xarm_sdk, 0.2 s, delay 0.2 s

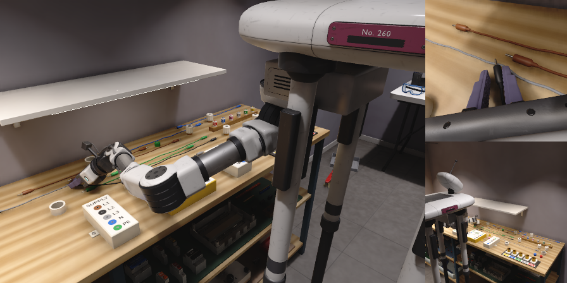R 817 380 18, 65 49 -57, 60 -80 -1, 20. Base. Camera -164 662 611, 64 -63 -43, -70 -71 0
arm.set_servo_cartesian([817.4, 380.4, 17.8, -179.2, -55.0, 36.0])
arm.set_gripper_position(156)
base.move(0.0, 0.0, 0.0)

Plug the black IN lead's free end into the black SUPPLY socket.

arm.set_servo_cartesian([816.8, 380.6, 14.2, -178.3, -55.0, 35.3])
arm.set_gripper_position(2)
base.move(-0.1, -0.2, 0.0)
